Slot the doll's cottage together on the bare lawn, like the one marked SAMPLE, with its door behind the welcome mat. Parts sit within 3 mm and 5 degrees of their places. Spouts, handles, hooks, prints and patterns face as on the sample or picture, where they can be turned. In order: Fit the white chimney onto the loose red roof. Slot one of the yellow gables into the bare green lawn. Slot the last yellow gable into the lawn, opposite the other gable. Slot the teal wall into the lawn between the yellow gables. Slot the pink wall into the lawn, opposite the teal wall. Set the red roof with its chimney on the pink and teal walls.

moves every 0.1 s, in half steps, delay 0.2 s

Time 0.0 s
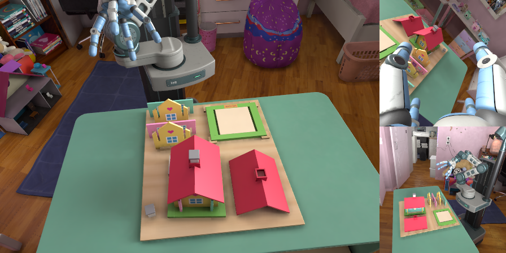C550 R448593403518558421402507484160t500407658i593500658m500593658r407500658e467578502

hold
R500496500
R500484500e500484500
R500468500e500466500
R500454500e500454500
R500444500e494450500
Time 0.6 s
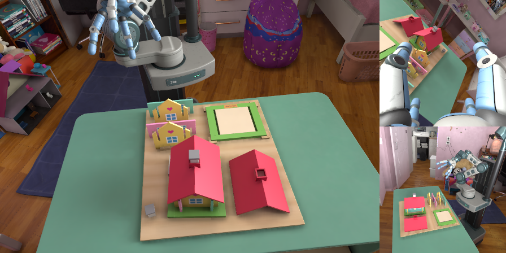C550 R448591403518558421402507484160t500407658i593500658m500593658r407500658e467577502

R500450500e496454501
R500456500e499458501
R500460500e501460499
R500460500e501460499
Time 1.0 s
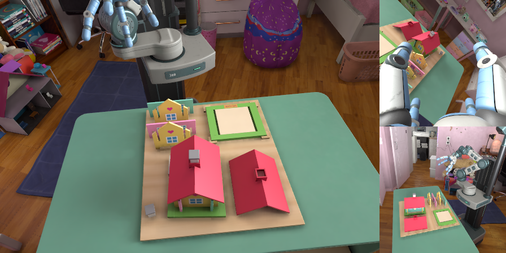C550 R448580403518558421402508484160t500407658i593500658m500593658r407500658e466567503

R500460500e500460500
R500462500e500460500
R500468500e506464500
R500482500e507476499
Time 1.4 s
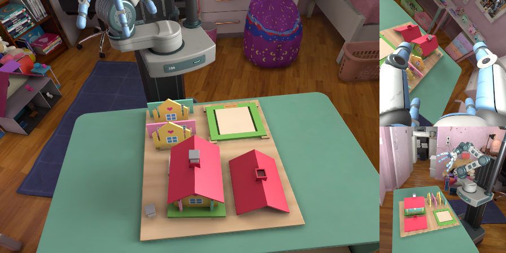C550 R448571403518558421402507484160t500407658i593500658m500593658r407500658e466558502

Re504490499
hold
hold
hold
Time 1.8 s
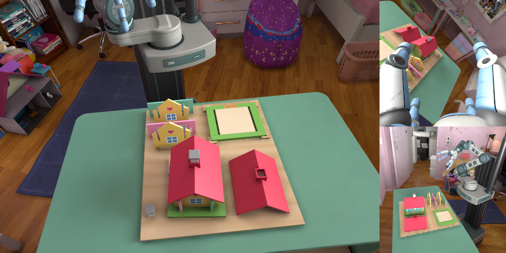C550 R448568403518558421402508484160t500407658i593500658m500593658r407500658e467553502

R502514485501494501500t500502500i498500500m500498500r502500500e487494498
R503530465504488502500t500512500i488500500m500488500r512500500e476486492
R504546445507480505500e470470470
R505556434510474508500t500511500i489500500m500489500r511500500
R506560430511468509500t500511499i490500499m500490499r510500499
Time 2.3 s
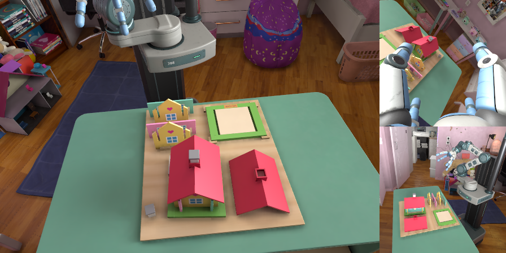C550 R448571400521560422402507479160t500410658i590500658m500590658r410500658e465552502

R506562427511466509500t500511500i489500500m500489500r511500500
R506560430509466510500t500511500i489500500m500489500r511500500
R506556432508466512500t500512500i489500500m500489500r511500500
R506554435508464515500t500511500i489500500m500489500r511500500
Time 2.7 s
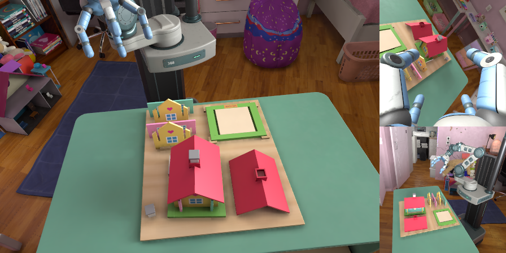C550 R450584386533567433409504458130t500426657i575500658m500575658r425500658e456540487

R504552437508464515500t500511500i489500500m500489500r511500500
R504552437506466513500t500512500i489500500m500489500r511500500
R506552438506466513500t500512500i489500500m500489500r511500500
R504550439505466514500t500512500i488500500m500488500r512500500
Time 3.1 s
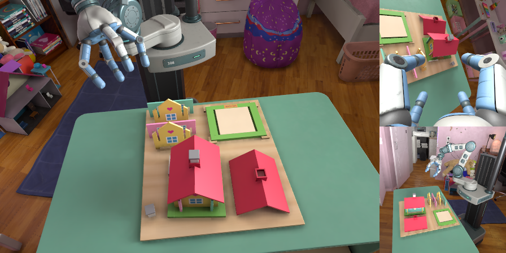C550 R452596372543574448423500436104t500440658i563500658m500563658r437500658e445530467

R504550439502466514500t500512500i488500500m500488500r512500500
R506550441502466514500t500512500i488500500m500488500r512500500
R509550441502466514500t500513500i487500500m500487500r513500500
R507550439501466516500t500506500i487500500m500487500r513500500
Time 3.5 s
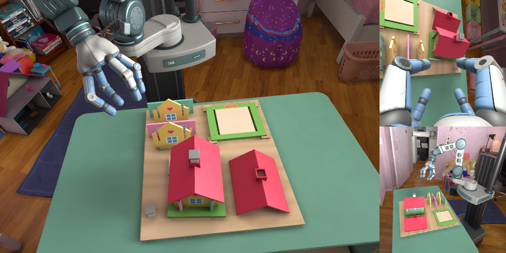C550 R453607360546580463442496419076t500455658i550500658m500550658r450500658e437528444

R506550441498466515500t500505500i494500500m500494500r506500500
R506550441498466515500i494500500m500494500r506500500
R507550439498466515500t500504499i495500498m500495498r505500498
R509552438498466515500t500508497i489500496m500488496r512500496
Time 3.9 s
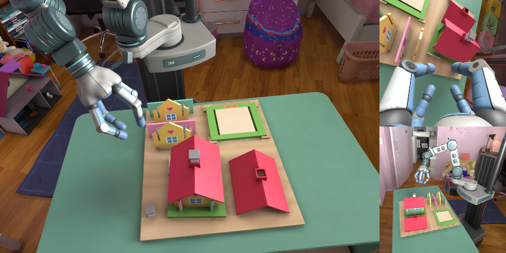C550 R454618348545586476466492406051t500466658i536500658m500536658r464500658e433532424

R507554437495466515500t500501500i498500500m500498500r502500500
R507556434495466515500t500498501
R509558432494466514500
R510560431494466514500
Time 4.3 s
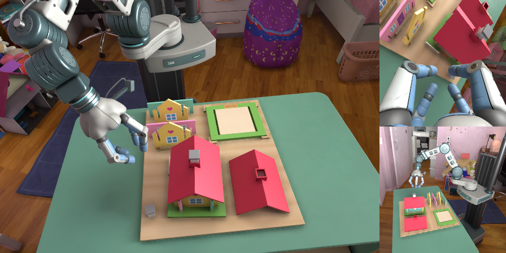C550 R456629335541590486492488401037t500472656i529500656m500528656r472500656e434541406

R508560431492470512500
R506554438492474510500
R507544448494480508500
R503532462495488507500
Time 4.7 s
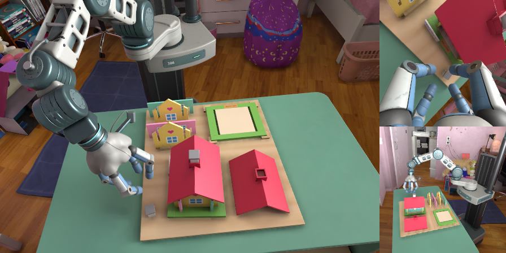C550 R458642321535593492518485403044t500468658i531500658m500531658r469500658e437555390

R503522473496492504500
R501510486
hold
hold
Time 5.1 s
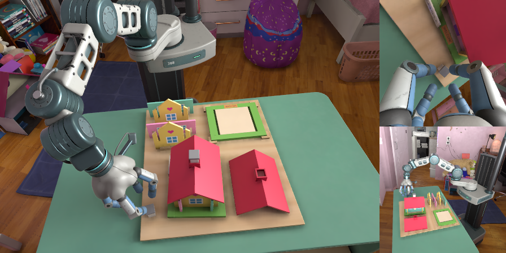C550 R459650312531595493530483406044t500468658i532500658m500531658r468500658e440565382

hold
R504514499
R509528498
R513538496500502500500
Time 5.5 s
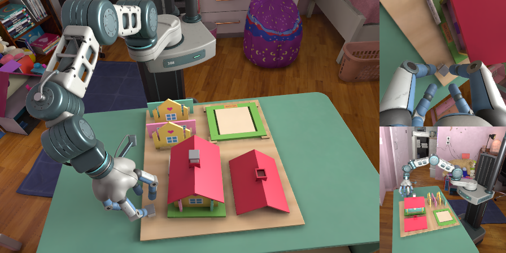C550 R459650311531595493530483406044t500468658i532500658m500531658r468500658e440566382

R513540496
R510534496
R509526498
R504514499
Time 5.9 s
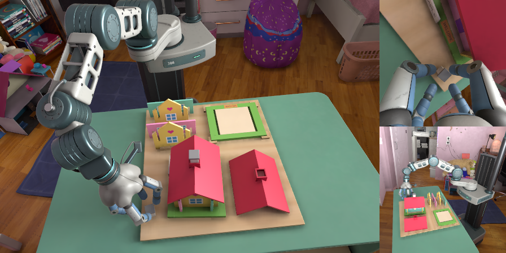C550 R461657311531595493529483406044t500468658i532500658m500531658r468500658e441569380

hold
hold
Rt500506500i494500500m500494500r506500500
Rt500512500i488500500m500488500r512500500
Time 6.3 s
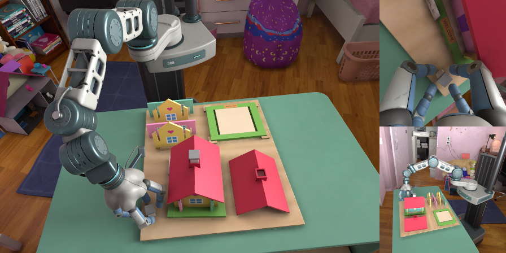C550 R462661311531595492529483406044t500468658i532500658m500531658r468500658e442570379

Rt500513500i488500500m500488500r512500500
Ri491500500m500491500r509500500
Rt500508496i487500494m500487494r513500494
Rt500518489i472500483m500472483r527500483
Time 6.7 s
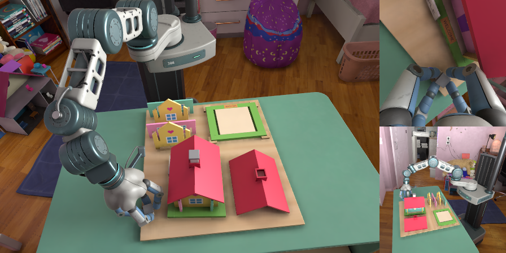C550 R462661311531595492529483406023t500479658i522500658m500522658r479500658e442570379

Rt500526483i461500471m500460471r538500472
Rt500524485m500462472
Rt500525484i461500470m500459469r538500471
Ri460500469m500459467r539500470
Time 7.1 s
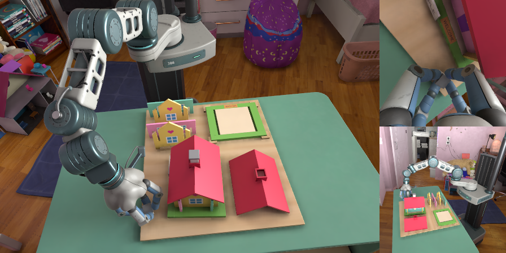C550 R462661311531595492529483406017t500483656i519500657m500519657r482500656e442570379

Rt500525484
R500496500
R493478501
R487456504
R480438505499502499500
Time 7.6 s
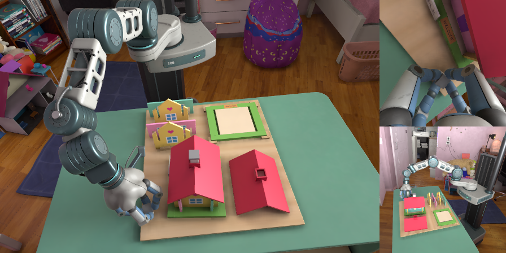C550 R462660311531595492529483406017t500483655i518500656m500519657r482500656e442570379

R476430506499504499500
R474426507499506499500
R476426509499504499500
R474426507499504496500
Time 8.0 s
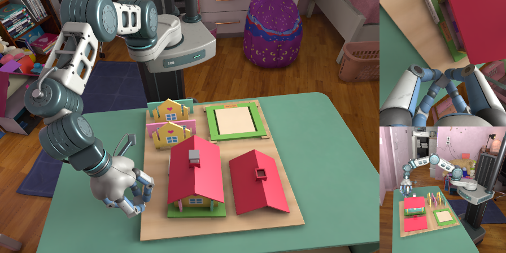C550 R458647311532594491527482406017t500483655i518500656m500519657r482500656e440564383

R476426506499506496500
R478426506497506497500
R487426509497504497500
R506430513497506497500
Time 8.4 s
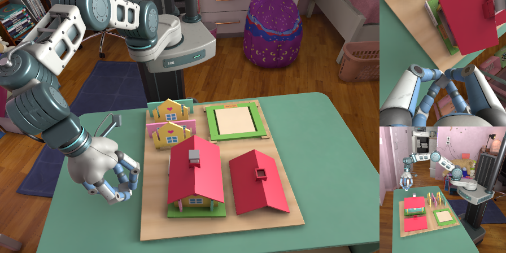C550 R452631313533594488523480405017t500483655i518500656m500519657r482500656e436559386

R529442517499506496500
R561460520499506496500
R581482518497506497500e545440543
R595496519497508497500
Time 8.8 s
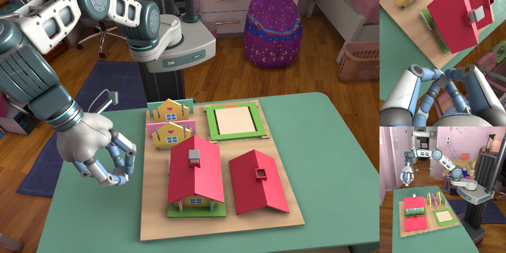C550 R455617315534593484518477404017t500483655i518500656m500519657r482500656e436554390

R598502522496508496500
R605504521494508497500
R609504519494510497500
R611504521494510497500
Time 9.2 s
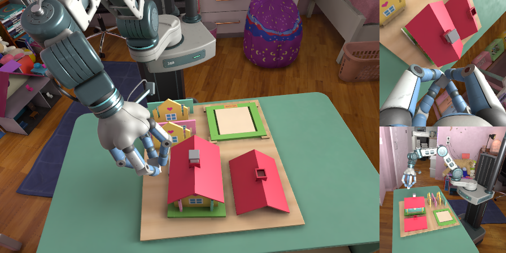C550 R475616319536591480512474404017t500483655i518500656m500519657r482500656e446543398

R608504521494510497500t500524484i460501468m501458466r538501470
R608504521494508497500
R609504519494508497500
R609504519496508498500
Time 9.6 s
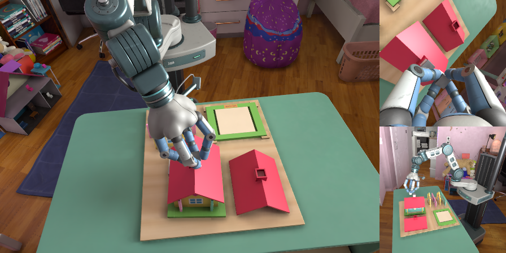C550 R499617323537589474505470405017t500483655i518500656m500519657r482500656e459537405

R608504521496508498500
R600506520496508498500t500524485i460501468r538501470
R586510517496506498500i460501469m501458466r538501471
R569518513497504497500i460501469m501458466r538501471
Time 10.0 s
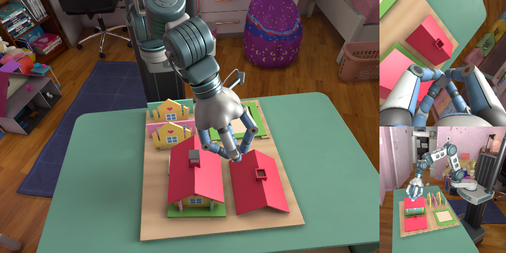C550 R522618328536588469499467406017t500483655i518500656m500519657r482500656e471535409

R553526508497504497500i460501469m501458466r538501471
R539534508499504499500t500524486i460501469m501458466r538501471
R531544507i460501468m501458466r538501471
R521550505499502499500i460501468m501458466r538501471
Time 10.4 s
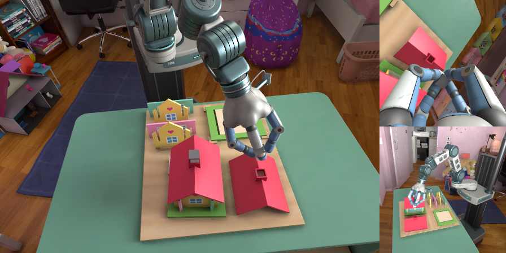C550 R535623330537587466495465406017t500483655i518500656m500519657r482500656e479535409

R510554502i460501469m501458466r538501471
R503546500i460501469m501458466r538501471
R500538500i460501468m501458466r538501471
R500524500i460501468m501458466r538501471
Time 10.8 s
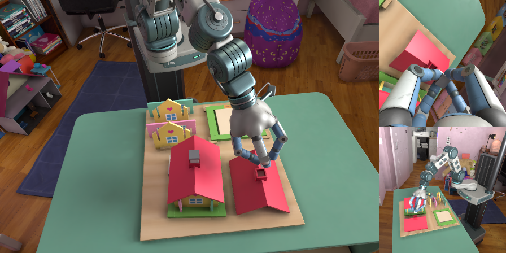C550 R539633331537586465493465407017t500483655i518500656m500519657r482500656e484538406

R500510500i460501468m501458466r538501471
Ri460501468m501458465r538502471
Rt500523486i460502468m501458465r538502471
Ri460502468m501458465r538502471
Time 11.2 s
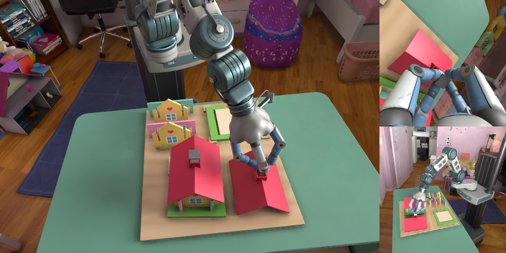C550 R539637331537586465493465407017t500483655i518500656m500519657r482500656e486540404

R500508500499500501500i460502468m501458465r538502471
R500520497496500501500i460502468m501458465r538502471
R501524499i460502468m501458465r538502471
R499518499i460502468m501458465r538502471
R500510500i460502468m501458465r538502471
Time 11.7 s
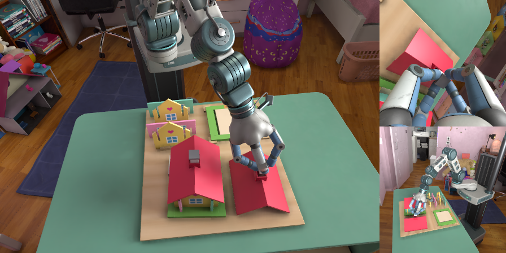C550 R539640330536586464494463407017t500483655i518500656m500519657r482500656e486540403

R499506501i460502468m501458465r538502471
Ri460502468m501458465r538502471
R497502503i460502468m501458465r538502471
Ri460502468m501458465r538502471
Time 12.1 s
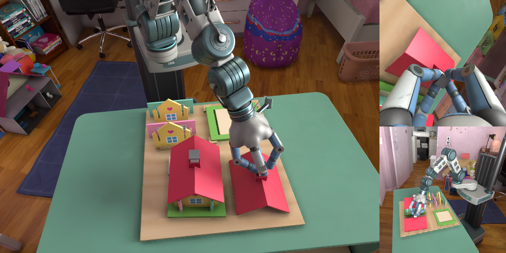C550 R539642331536586463494463407017t500483655i518500656m500519657r482500656e487541402

R499502501503500503500i460502468m501458465r538502471
R501504499507500507500i460502468m501458465r538502471
R504506496512500511500i460502468m501458465r538502471
R506508495516500515500i460502468m501458465r538502471
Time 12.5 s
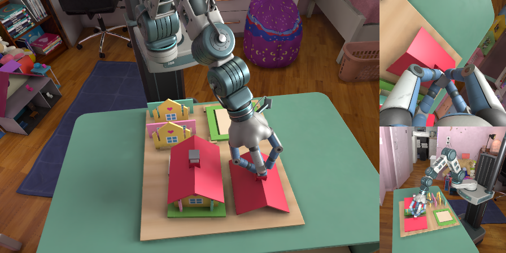C550 R539643331535587465494464407017t500483655i518500656m500519657r482500656e487541402

R506508495516500518500i460502468m501458465r538502471
R506508495512500513500i460502468m501458465r538502471
R504504496507500507500i460502467m501458464r538502471
R500502497504500504500i460502467m501458464r538502471
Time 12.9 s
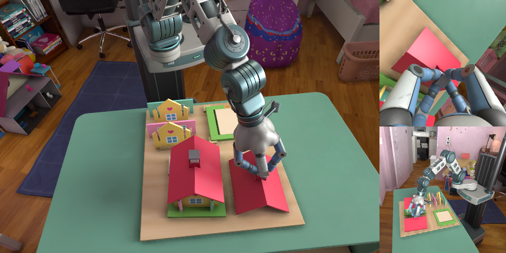C550 R540645330525593474497474403017t500483655i518500656m500519657r482500656e492544399

Ri460502468m501458465r538502472
R500502500i460502468m501458465r538502471
Rt500523487i460502468m501458465r538502471
Rt500522488i461502470m501459467r536502473
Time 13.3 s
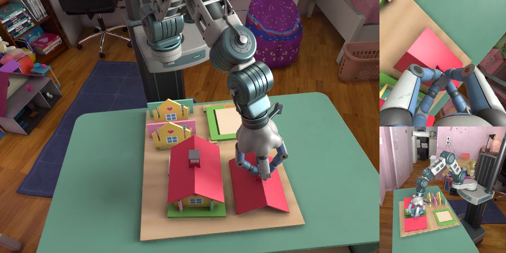C550 R540645330523595477498477403017t500483655i518500656m500519657r482500656e494546398

Rt500511495i479501488m501478487r519501489
R500500500t500500499i501500500m500501500r499500500
Rt500498500i502500500m500502500r498500500
Rt500496500i504500500m500504500r496500500
Rt500489501i510500500m500510500r490500500
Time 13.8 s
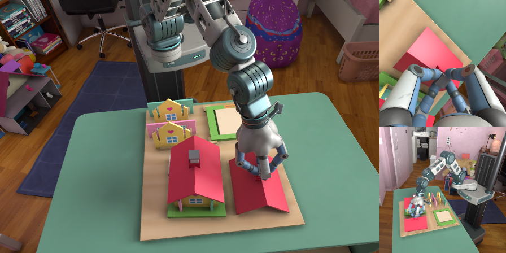C550 R540645330523595477498476403019t500482656i519500657m500520657r482500656e494546398

Rt500487501i512500500m500511500r487500501
Rt500491501i508500500m500508500r491500501
R500498500t500497501i503500501
R500480500
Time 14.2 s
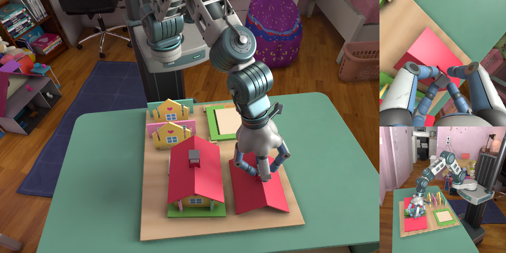C550 R540645330523595477498477403038t500472657i528500657m500528657r473500657e494546398

R500458500
R494438503500496500500
R485430508500490500500m500499501
R465438518499484499500
